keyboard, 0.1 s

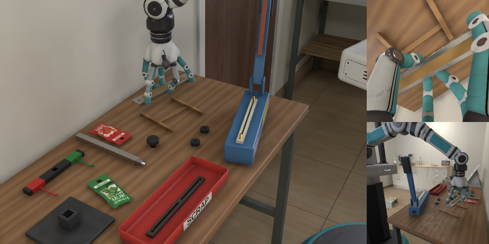R -76 639 1185, 0 100 0, -71 0 70, 32, tips 0 -26 146, 89 -29 145, 14 19 146, -14 19 145, -91 -30 144. Base. Camera 731, -1 54 84, 100 3 0

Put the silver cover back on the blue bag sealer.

> d8 r11 s5 q1 x15 little 1 1 1
